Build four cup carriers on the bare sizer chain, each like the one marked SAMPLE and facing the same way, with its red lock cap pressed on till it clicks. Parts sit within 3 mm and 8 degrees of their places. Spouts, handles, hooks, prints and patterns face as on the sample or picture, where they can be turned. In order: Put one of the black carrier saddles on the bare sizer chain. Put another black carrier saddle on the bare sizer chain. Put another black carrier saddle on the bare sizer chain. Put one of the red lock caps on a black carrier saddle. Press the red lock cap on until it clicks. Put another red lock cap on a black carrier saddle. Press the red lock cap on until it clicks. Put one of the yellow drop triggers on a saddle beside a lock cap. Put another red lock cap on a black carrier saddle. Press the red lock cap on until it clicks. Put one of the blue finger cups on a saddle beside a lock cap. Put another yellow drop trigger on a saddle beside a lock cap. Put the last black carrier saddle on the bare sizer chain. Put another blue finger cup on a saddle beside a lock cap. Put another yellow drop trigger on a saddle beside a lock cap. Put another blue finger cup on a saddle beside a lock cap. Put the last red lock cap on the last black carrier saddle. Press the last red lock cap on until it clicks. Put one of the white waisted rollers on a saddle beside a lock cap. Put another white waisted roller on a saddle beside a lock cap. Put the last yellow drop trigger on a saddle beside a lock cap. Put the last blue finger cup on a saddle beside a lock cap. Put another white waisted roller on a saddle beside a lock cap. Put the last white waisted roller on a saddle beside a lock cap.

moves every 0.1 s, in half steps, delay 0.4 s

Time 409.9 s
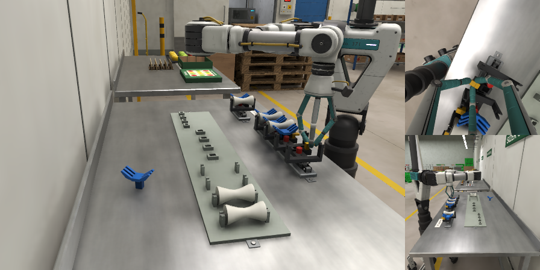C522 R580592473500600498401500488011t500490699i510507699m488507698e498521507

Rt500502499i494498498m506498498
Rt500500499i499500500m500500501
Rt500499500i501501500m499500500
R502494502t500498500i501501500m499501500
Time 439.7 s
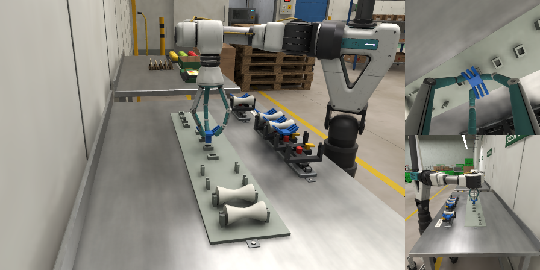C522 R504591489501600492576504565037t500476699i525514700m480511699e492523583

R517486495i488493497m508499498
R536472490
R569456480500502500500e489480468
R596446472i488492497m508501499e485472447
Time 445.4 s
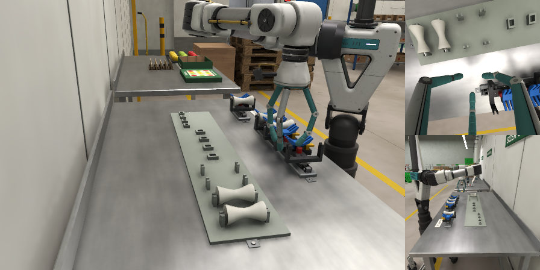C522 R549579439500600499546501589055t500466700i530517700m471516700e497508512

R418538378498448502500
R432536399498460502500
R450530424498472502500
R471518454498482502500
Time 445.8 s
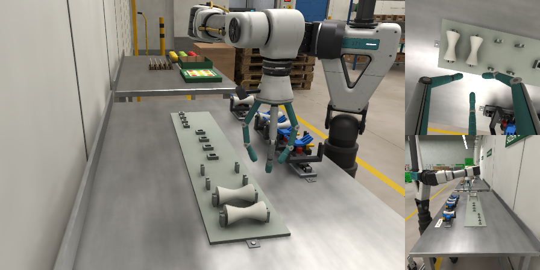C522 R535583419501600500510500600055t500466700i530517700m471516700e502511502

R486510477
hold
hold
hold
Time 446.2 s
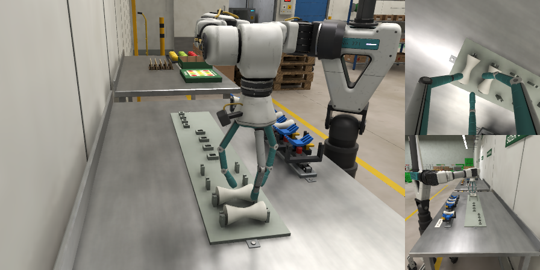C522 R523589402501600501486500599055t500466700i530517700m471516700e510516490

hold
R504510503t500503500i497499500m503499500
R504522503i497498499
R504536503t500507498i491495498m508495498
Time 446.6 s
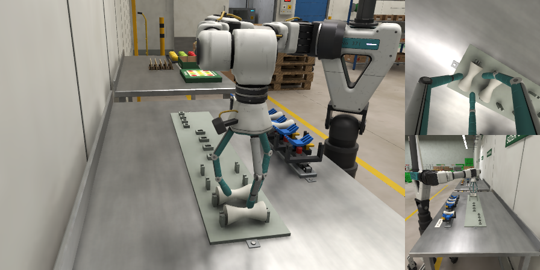C522 R521591399501600500481500598055t500466700i530517700m471516700e512517488

R502542500t500501500i499500500m501500500
R504538501t500504499i495497499m505497499
R504530501t500499501i502501501m498501501
hold
R504508503t500499501
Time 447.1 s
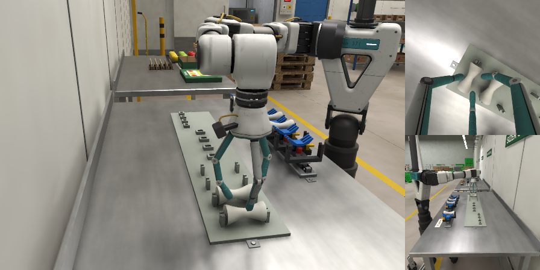C522 R521594399500600500481500598046t500470699i526515699m475515699e512518488

hold
hold
hold
hold
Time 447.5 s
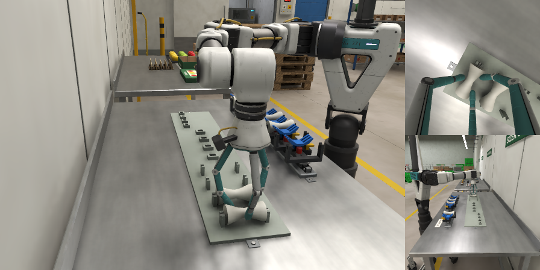C522 R521599399500600500481500598044t500471699i524514699m476514699e512521488

hold
Rt500503500i498499500m502499500
Rt500508500i493496500m507496500
Rt500512500i490494500m510494500
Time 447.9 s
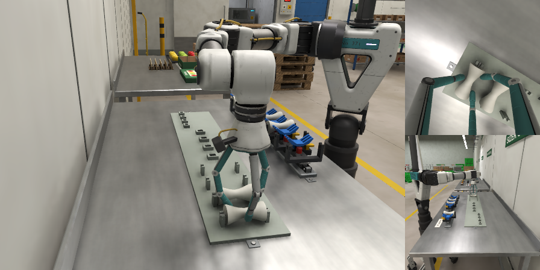C522 R521600399500600500481500598045t500471700i525514699m475514699e511521488

Rt500512500i490494500m510494500
Rt500499499i490493500m510493500
Rt500505497i497497498m503497498
Rt500510496i494495496m506495496
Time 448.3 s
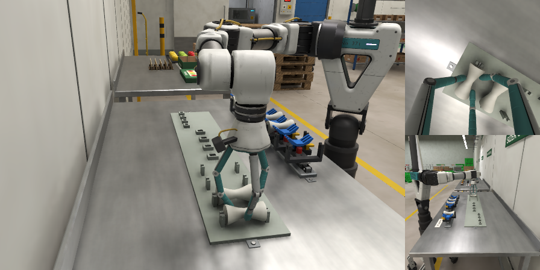C522 R521600399500600500481500598035t500476700i521512700m479512699e511521488

Rt500514496i493495495m507494495
R502494500i493494497m507494497
R502478502t500512497
R503456505
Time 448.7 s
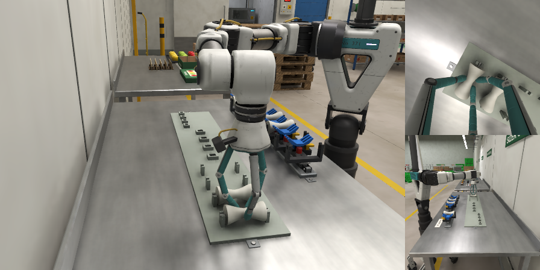C522 R521600399500600500481500598023t500477699i512509699m488509699e511521488

R513432517500502500500
R529418531502502500500
R551418558
R571428583506502501500
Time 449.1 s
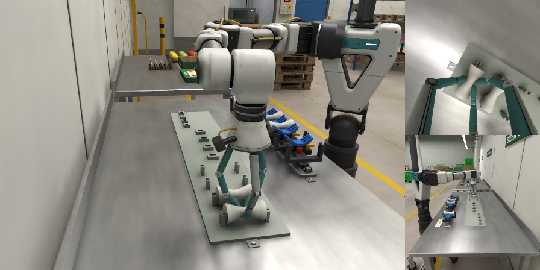C522 R521599399500600500481500598018t500479699i509509697m491509697e512521488

R583440604508502501500e464464555
R590450613510502502500e469468549
R595458616510502502500e474472544
R597464619510502500500e479476537
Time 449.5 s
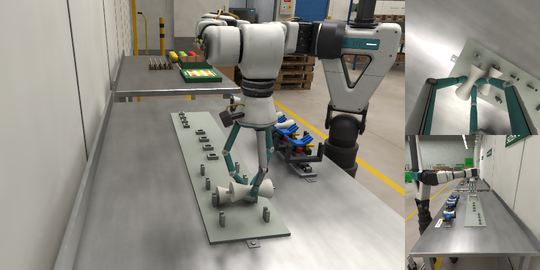C522 R525587404500600500482500598018t500480699i509509697m491509697e509516491

R599470621512502500500
R599476621512504500500
R599482621512504500500
R599486621512504502500
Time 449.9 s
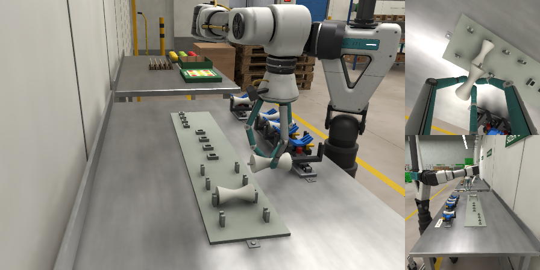C522 R539580421499600504483496599018t500480699i509509697m491509697e504510499

R599492619510502502500
R595500616510502502500
R579512595
R557520571e498508502
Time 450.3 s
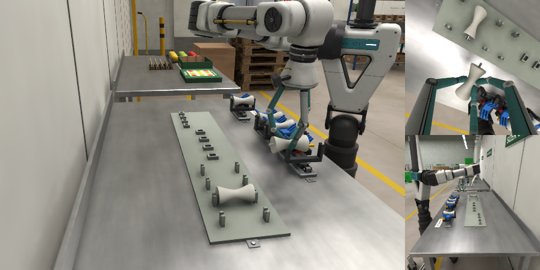C522 R554576440499600509485490598018t500480699i509509697m491509697e502507504

R534520540504500499500e498506502
R519512522
hold
hold
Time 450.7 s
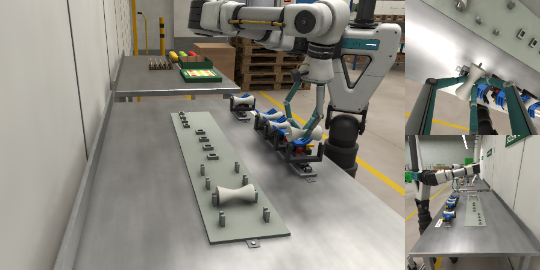C522 R567577457498599513486486598018t500480699i509509697m491509697e501506505

hold
hold
R502500500
R502502500500502500500
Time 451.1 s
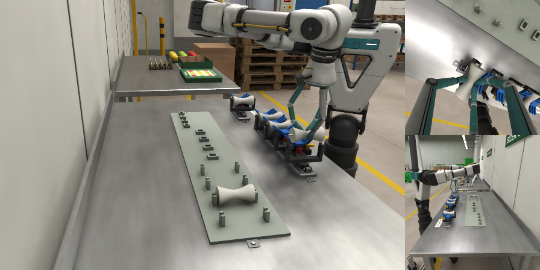C522 R570579461498599515486485598018t500480699i509509697m491509697e502507504

R502506500
R502510500
R504516501
R504522501
R504526501
R504526501500498502500
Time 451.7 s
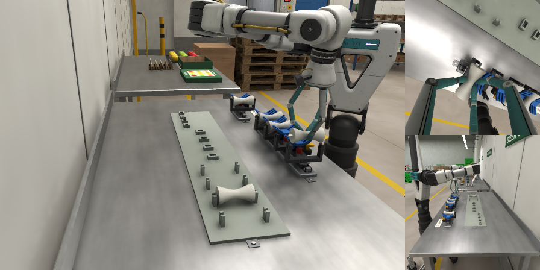C522 R570580461498599515487485598018t500480699i509509697m491509697e501507504

R504524501500496502500
R504522501500494502500
R504520501498492500500
R504518501500490500500
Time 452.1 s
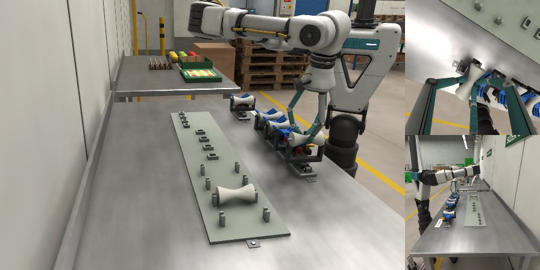C522 R570583461498599515487485598018t500480699i509509697m491509697e501509504

R504512501
R504506501500496500500
hold
hold
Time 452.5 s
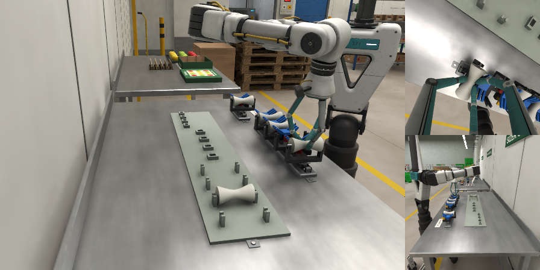C522 R570587461497599515484485598018t500480699i509509697m491509697e502511503

R502498500
hold
hold
hold
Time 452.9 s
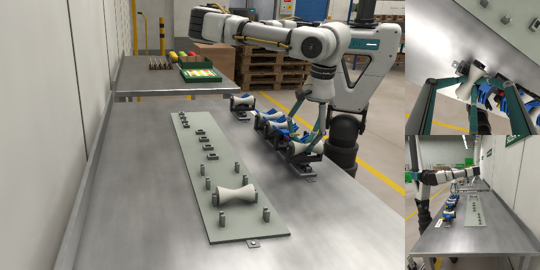C522 R570589461497599515481485597018t500480699i509509697m491509697e502512503

Rt500509498i498495499m502495499
R502498500500498500500t500504499i504498500m497498500
Rt500498500i510501502m490501502
R502494500500500500500t500496500i511502502m489503502
R504474501t500496500i512502502m488503502
R500454498i509502501m491502501
R490436490m496500500
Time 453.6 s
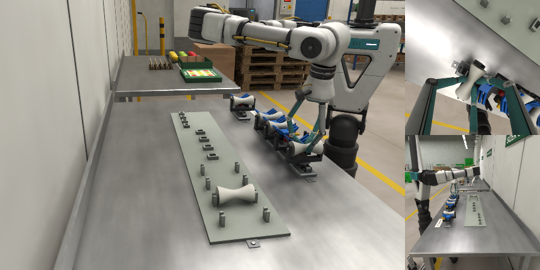C522 R570589461497599515481485597020t500479699i510510698m490510698e502512503

R472432477498500500500t500501500i500501500m501500500
R441444453496500499500t500501500i498500500
R415462430494500499500i497499500e487488528
R395482415492500499500
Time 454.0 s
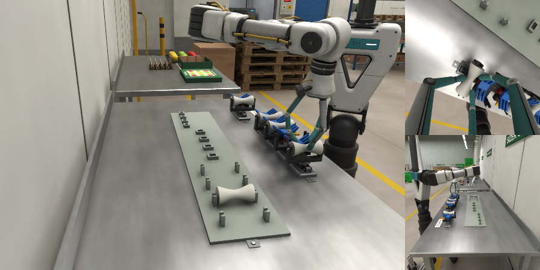C522 R570585461497599515481485597039t500475699i523512700m477513700e502511503

R384496407490502500500
R381512404488502500500
R381524404488502500500
R380534406488500500500
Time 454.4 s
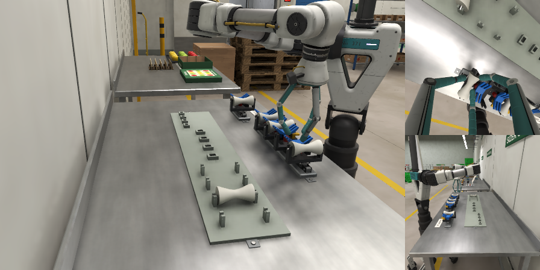C522 R561577453498599513481487597037t500476699i522512700m478513700e500507506

R382540408488500500500
R386546409488500500500
R392548412488500500500e505528485
R411544428
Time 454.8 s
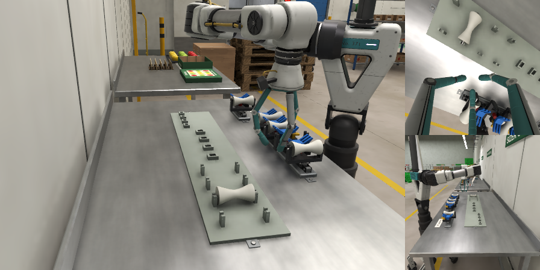C522 R542579437499600507482493598036t500476699i521512700m478513700e499509509

R432536446
R461524469496500501500
hold
hold
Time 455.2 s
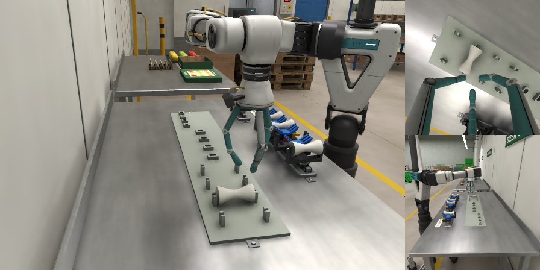C522 R524586423501600502482498598036t500476699i521512700m478513700e499514507

hold
hold
hold
R504510501t500495500i504502500m496502500
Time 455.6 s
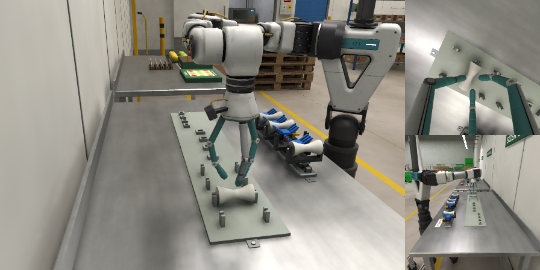C522 R517591417501600500482500598036t500476699i521512700m478513700e500516505

R504522501
R504536501
R504542501i501501500m499500500
R502538500
R502528500
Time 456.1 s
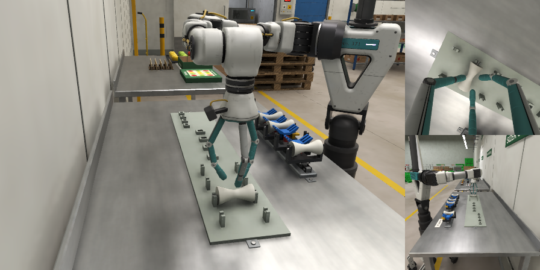C522 R517591417500600500482500598041t500473699i523513700m477514700e500516505

R502518502
hold
hold
hold
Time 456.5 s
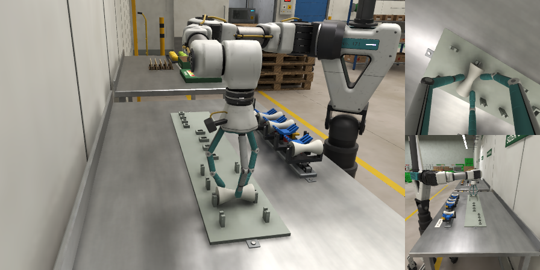C522 R517598417500600500482500598045t500471699i525514700m475514700e500519505

hold
hold
Rt500502500i498499500m502499500
Rt500507500i493496500m507496500
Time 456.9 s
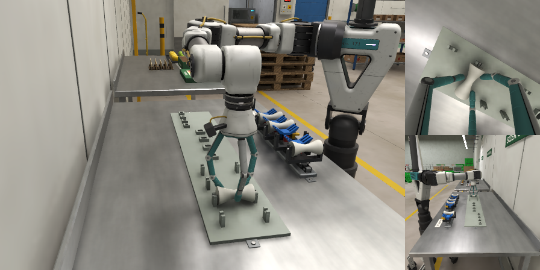C522 R517600417500600500482500598045t500471699i525514700m475514700e500521505

Rt500512500i489494500m511494500
Rt500512500i489494500m511494500
Rt500498500i490493500m511493500
Rt500504498i497497498m503497498
Rt500509497i494495496m506495496
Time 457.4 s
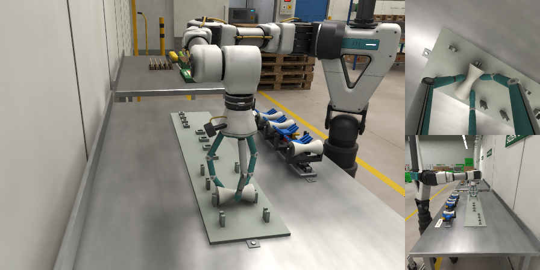C522 R517600417500600500482500598040t500473699i522513700m477513700e499521505

Rt500513496i493495495m506495495
R504494501t500511497
R504474501t500512497i494494498m506494498
R506452503i495494498
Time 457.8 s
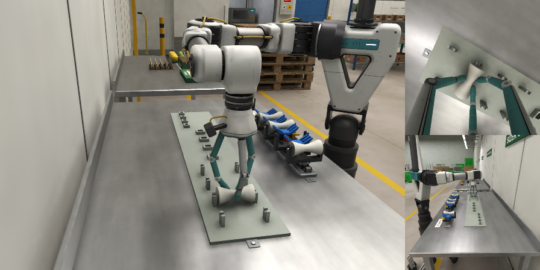C522 R517600417500600500482500598022t500476700i511508700m489508700e499521505

R517428519m505494498
R532416540502500500500
R553414568504500501500
R571418592506500501500
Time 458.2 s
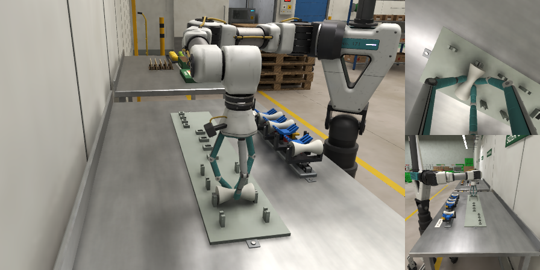C522 R517599417500600500482500598017t500478699i508508697m491508697e500520505

R585424608508500501500e481460551
R589430615510500502500
R593436620510500502500
R594444622512500502500
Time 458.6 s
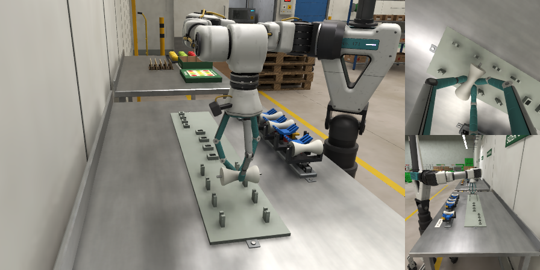C522 R521588422500600500482500598017t500479699i508509697m492509697e498515508

R598460625512498502500
R598476627512498502500
R601490629512498500500e494488523
R599498629512500500500
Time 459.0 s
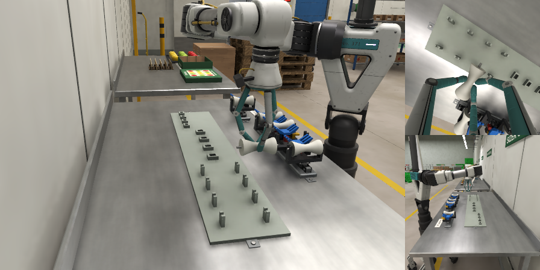C522 R534577439499600504482496598017t500479699i508509697m492509697e495509516

R598510627510500500500
R594522622510500500500
R574534598
R553538568
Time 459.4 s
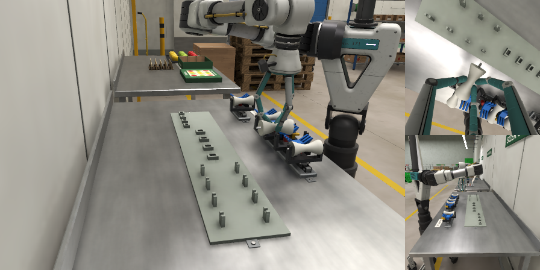C522 R549572459498600509481491598017t500479699i508509697m492509697e494507520

R530530540
R517518519
hold
hold
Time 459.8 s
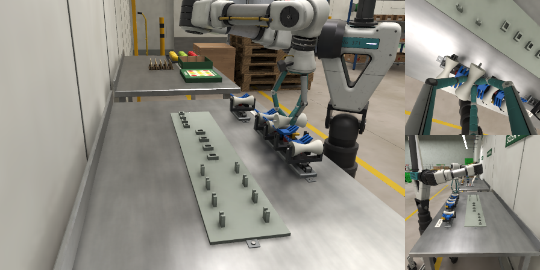C522 R563575478497599513481486597017t500479699i508509697m492509697e494506520

hold
hold
R502500502
R501502504
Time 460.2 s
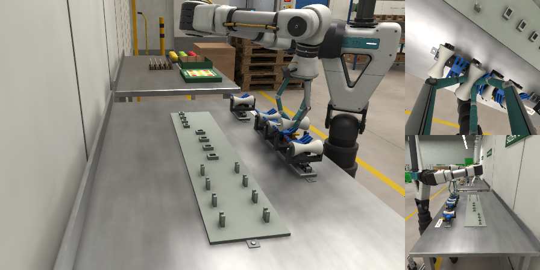C522 R566579483498599515481485597017t500479699i508509697m492509697e494508520

R501506504
R502510502
R502516500
R502522500e499506504
R504524501
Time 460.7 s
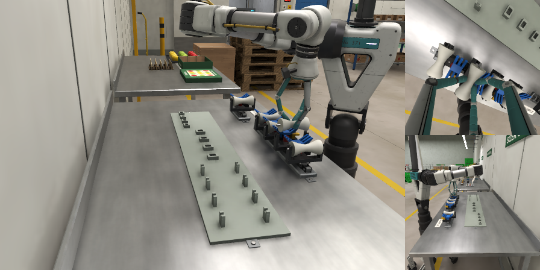C522 R566580483498599515481485597017t500479699i508509697m492509697e494508520

R504524501
R504522501
R502522500
R502522498500502500500
